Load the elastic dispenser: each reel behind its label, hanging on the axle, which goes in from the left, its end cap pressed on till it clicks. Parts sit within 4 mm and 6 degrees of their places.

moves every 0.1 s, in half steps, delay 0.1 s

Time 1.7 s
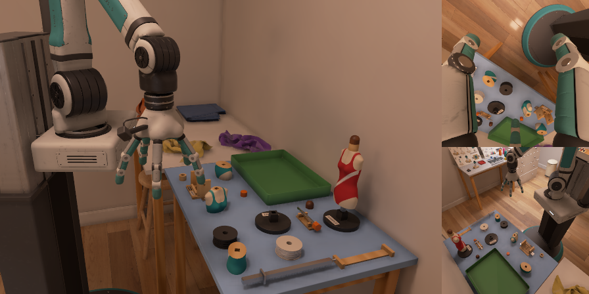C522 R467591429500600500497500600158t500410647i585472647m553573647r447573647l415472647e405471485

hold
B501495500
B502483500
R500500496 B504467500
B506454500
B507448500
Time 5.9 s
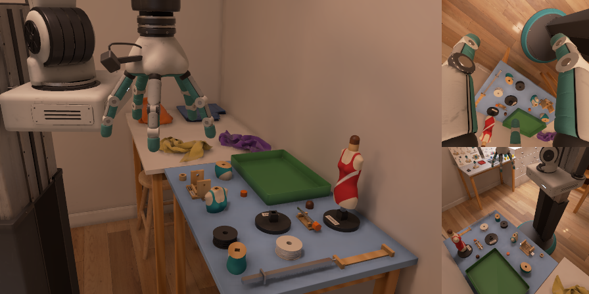C522 R472554399500600500497500600158t500410647i585472647m553573647r447573647l415472647e410433455

R523516522498496496500t500505500i495502500m497496500r503496500l505502500
R542530538499492494500t500508500i492503500m495493500r505493500l508503500
R556540551498488492500t500510500i491503500m494492500r506492500l509503500
R566548562498488490500t500510500i490503500m494492500r506492500l510503500
R570554567499488489500t500508500i490503500m494492500r506492500l510503500
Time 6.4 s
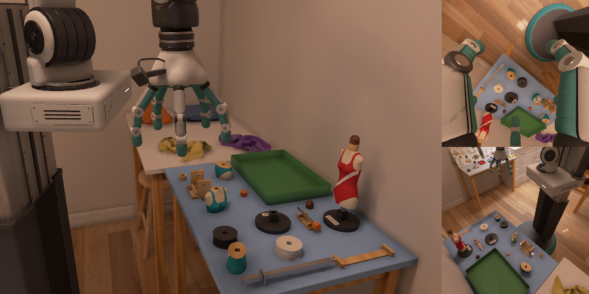C522 R482561408504600499490502599144t500420647i576476647m547564647r453564647l424476647e413433453

R568556572499488489500t500506500i490503500m494491500r506491500l510503500
R567556575500488487500t500505500i490503500m494491500r506491500l510503500
R563558579500490487500t500506500i496501500m498497500r502497500l504501500
R556560580500492487500t500507500i496501500m498497500r502497500l504501500
R550560585500492487500t500500501i497501500m498497500r502497500l503501500
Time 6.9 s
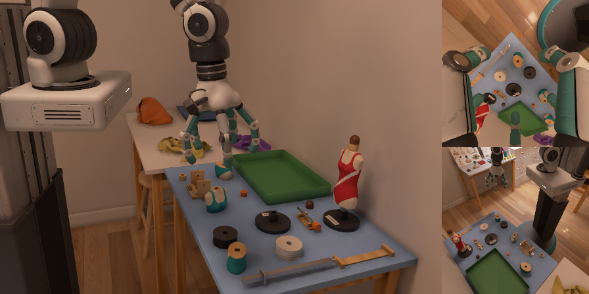C522 R500577428514599498480504598120t500431647i563479647m540554647r460554647l437479647e428435448

R541560589503492488500t500506500i483506499m489486499r511486499l517506499
R531562591503492488500t500499500i499501500m499499500r501499500l501501500
R523562593503492488500t500503499
R511562596503492488500t500502499i507498500m504505500r496505500l493498500
R503560598501490488500t500502500m502503500r498503500
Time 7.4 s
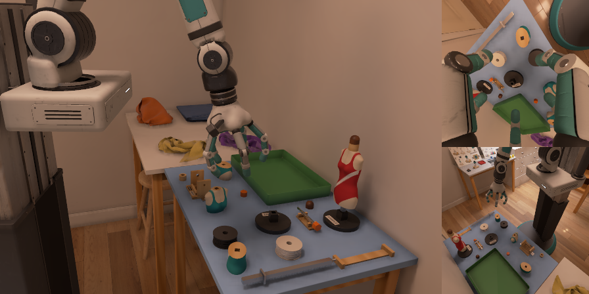C522 R510593452524597501474506596111t500434647i559481647m536550647r464550647l441481647e447441452

R493558600502490490500t500501500
R486556603502490490500
R479556604502488490500
R473554600504486489500
R468554598504484489500
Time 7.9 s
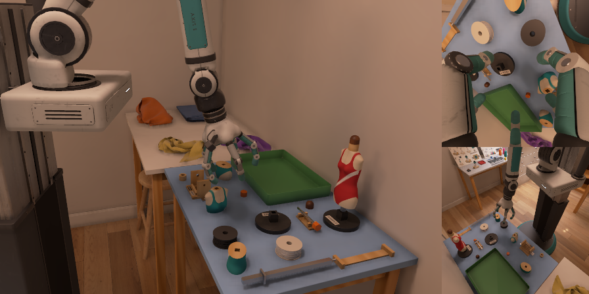C522 R507610479532595504465508593112t500436647i561481647m537552647r463552647l439481647e462451467

R464554595504484489500
R464550589504484489500
R465544578505484491500
R472534559506488493500
R480522538505492496500
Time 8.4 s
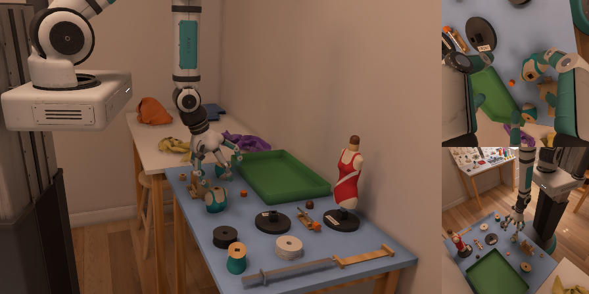C522 R499623502538592511453509588112t500436647i561481647m537552647r463552647l439481647e468463489

R490510518503496497500
hold
hold
hold
hold
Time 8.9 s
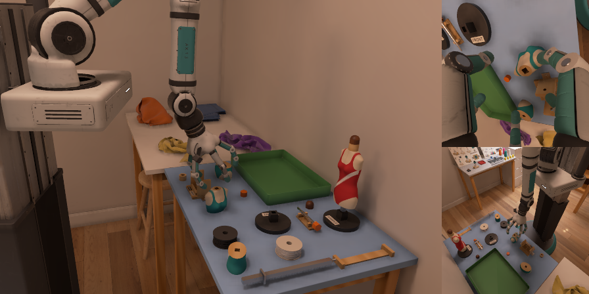C522 R497626506540591514451509587112t500436647i561481647m537552647r463552647l439481647e468467495

hold
R497496497
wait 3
R500512500
R498528501
R498542501
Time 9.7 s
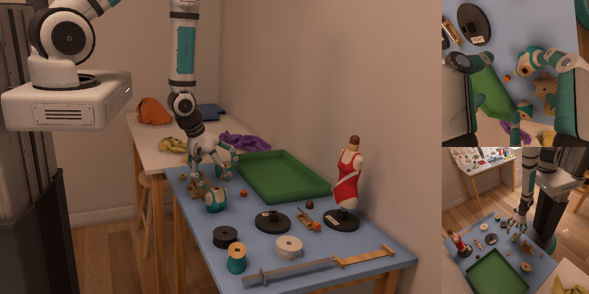C522 R497626506540591514451509587112t500436647i561481647m537552647r462552647l439481647e468468495

R499550503
R499554503500498500500
R498554501
R497550499500500500500
R497542497
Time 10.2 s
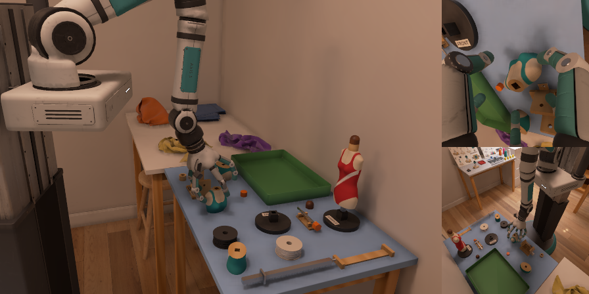C522 R497640507540591514450509586112t500436647i561481647m537552647r462552647l439481647e475481500

R497532499
R499524498
R498512496
hold
R497498499
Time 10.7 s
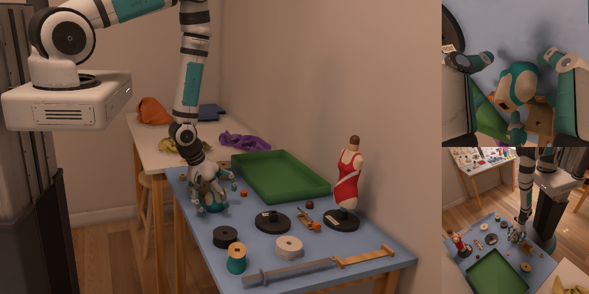C522 R497649507540591513451509587112t500436647i561481647m537552647r463552647l439481647e478490503

Rt500502500i499500500m500499500r500499500l501500500
Rt500505500i495501500m498496500r502496500l505501500
Rt500508500i492502500m496494500r504494500l508502500
Rt500510500i490503500m494492500r506492500l510503500
Rt500511500i489504500m493491500r507491500l511504500
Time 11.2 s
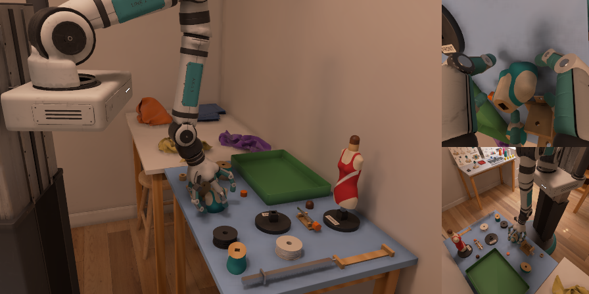C522 R497649507540591514451509587102t500442647i555482647m535548647r465548647l444482647e478490503

Rt500511500i489504500m493491500r507491500l511504500
Rt500511500i489504500m493491500r507491500l511504500
Rt500511500i488504500m493490500r507490500l512504500
Rt500511500i501499500m493490500r507490500l512504500
Rt500511500m493490500r507490500l512504500
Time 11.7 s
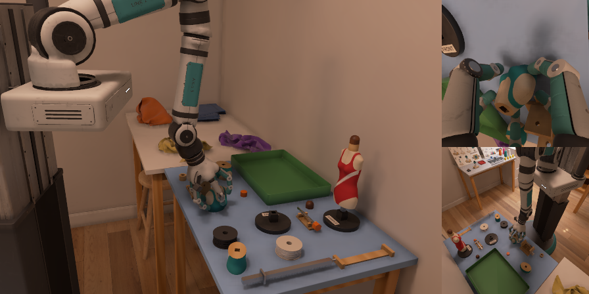C522 R497649507540591514451509587068t500459647i540487647m525535647r475535647l460487647e478490503

Rt500511500m493490500r501499500l500500499
Rt500508500m493490500r499500499
Rt500506500m499500499l498501499
Rt500503498i496502499m497496497r504494498l506503498
Rt500506497i490504498m494491495r507489497l513505497
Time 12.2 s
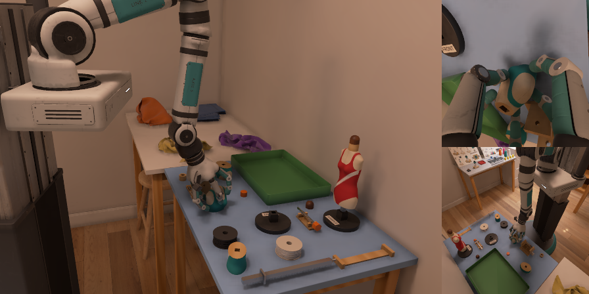C522 R497648507540591514451509587054t500470648i546485647m520528648r477533647l462487647e478490503

Rt500509495i485505496m490485493r510485495l517506495
Rt500510496i487504497m490485493
Rt500510496i489504497l514507495
Rl513508495
hold
Rr508486495
R499496498
R502488499
R508478498
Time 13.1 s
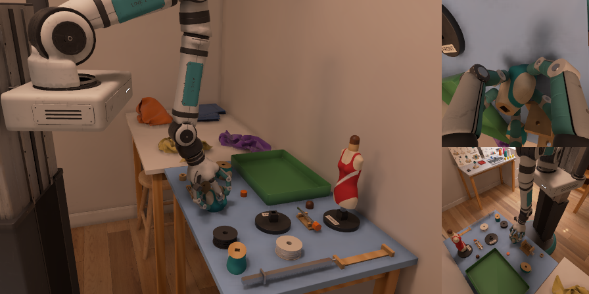C522 R497648507540591514451509587050t500471646i541486646m519527647r479530647l466486646e478490503

R526482499l512509496
R546490499
R562496500
R569498502
R571498501
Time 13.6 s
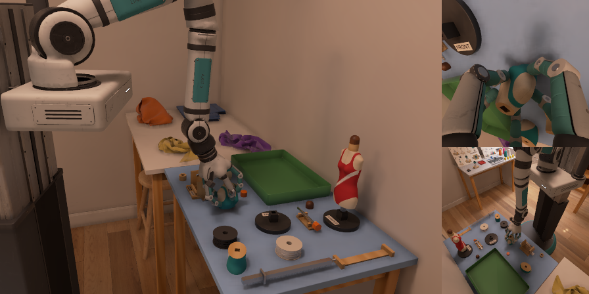C522 R508645507540591514451509586050t500471646i541486646m519527647r479531647l466487647e480487498

R568498500m491485494r507485495l512509495
R559498499
R547500501
R526508499
R508514498t500507497i492503498m493489495r505488496l509507497
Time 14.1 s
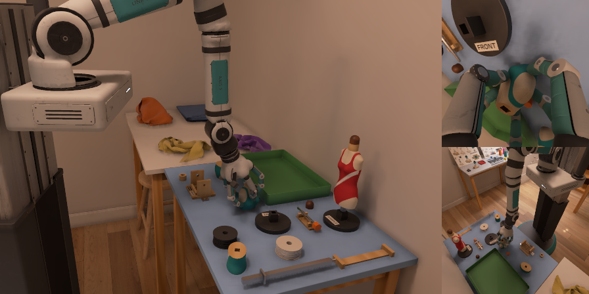C522 R524646508540591514450509586050t500471646i541486646m520526647r479530647l466487646e484488492

R499510498t500502499i497501500m498496499r502496499l503502499
Rt500499500i501500500m500501500r500501500l499500500
hold
Rm500501500r499501500l499500500
Rt500499500i501500500m501500500
Rt500497500i503499500m502502500r498502500l497500500
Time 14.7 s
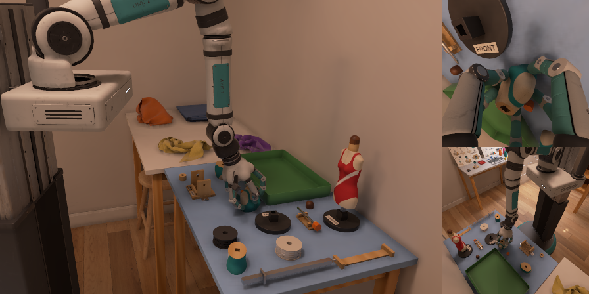C522 R524648508540591514451509587054t500469647i542486646m520528648r478532647l464485647e485491492

Rt500490500i507498500m506507499r496504500l493499500
Rt500487500i510497500m506509499r494506500l489499500
R499498498t500486500i511497500m507510499r493508499l489498500
Rt500488500i512496501m506509500r493509500l489498500
Rt500488500i512496501m506509500r493509500l490497500
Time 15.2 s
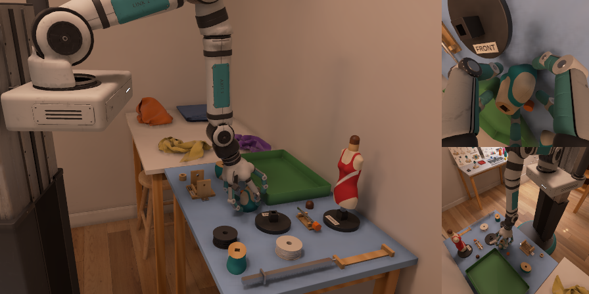C522 R524648508540591514451509586078t500454647i553483646m527537647r472539647l453484647e485491492

Rt500489500i510497500m506508500r494508500l490497500
Rt500493500l494498500
Ri502500500r499502500l498500500
Ri499500500r500499500
Ri498501500r500499500l501501500
Ri497501500
Ri497501500
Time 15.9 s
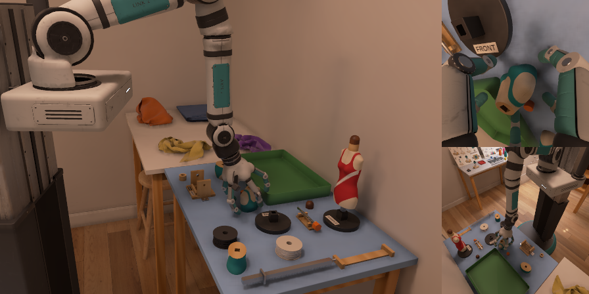C522 R524648508540591514451509587100t500442647i562480647m534546647r465547647l444482647e485491492

Ri497501500
Ri497501500
R499496498i497501500
R499486498i497501500
R497470499i497501500
R497452499i497501500
R499438498
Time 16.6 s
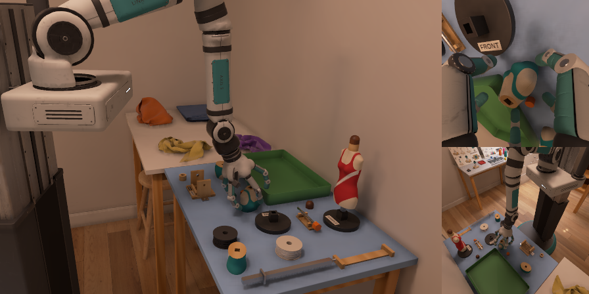C522 R524644508540591514451509587100t500442647i557482647m534546647r465547647l444482647e484488491

R499432498
R499434498
R499446498
R499462498
R499480498
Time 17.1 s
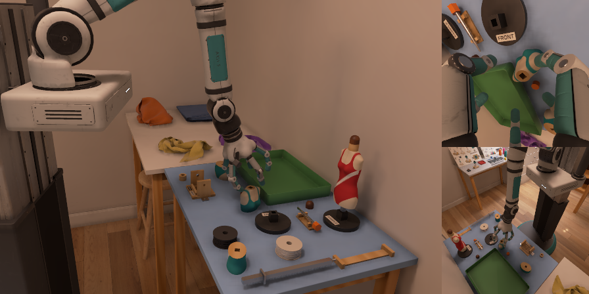C522 R524629508540591514451509587100t500442647i556482647m534546647r465547647l444482647e477474488

hold
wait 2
R497498499t500495501i508497501m503504501r498504501l491497501
Rt500485502i522493500m509513502r492512502l478493499
Rt500475501i541486493m514519501r488517501l457486492
Rt500474499i546485484m513519500r484521499l454485484
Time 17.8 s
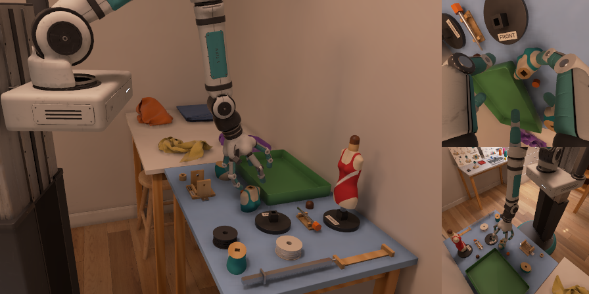C522 R524627508540591514451509586110t500437648i563479648m537551648r463551648l436479648e476472487

Rt500483498i531490486m510515498r489515498l471491488
Ri518494488m506509498r493509498l487496491
Rt500497499i509497493l492497493
Ri506498495
R498498496t500505500m500499500r501499500
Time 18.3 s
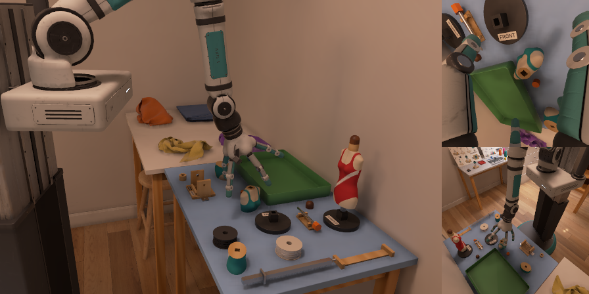C522 R524627508540591514451509587158t500411647i610464632m552572647r447572647l392465634e476472487

R498498495t500510500m497496500r503496500
R495498489499500503500t500512500m495493500r505494500l499500499
R493500485497498503500t500510500m494492500r506492500
R492500482497498503500t500507500m494491500r506492500
R489502476498500505500t500505500m494491500r506492500
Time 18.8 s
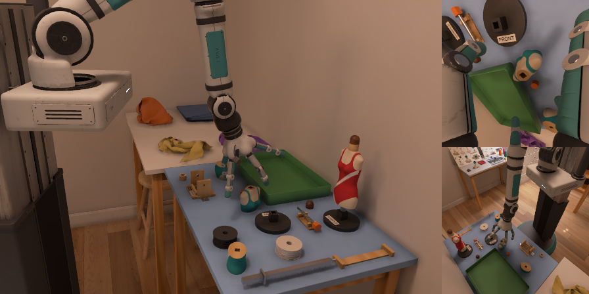C522 R524627506538591513450509586144t500423647i611464631m547566647r452566647l388463629e476471487

R489502472497500508500t500504499m494491499r506492499
R487504466495498509500t500504499m494492499r506492499
R483504464495498509500t500506500m494492500r506492500
R482504460495498509500t500507500m494491500r506492500
R483504457494498511500t500508500m493490500r507491500
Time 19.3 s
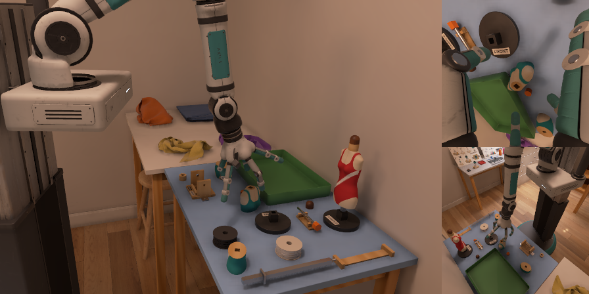C522 R521629499532594510448508585118t500431646i611464631m538553646r461554646l387463629e478471483

R482506456495498513500t500508500m493490500r507490500
R482506456495498513500t500508500m497496500r506492500
R481506454494498511500t500507500m497496500r503496500
R481506454494498511500t500507500r502497500
R479506455495498513500
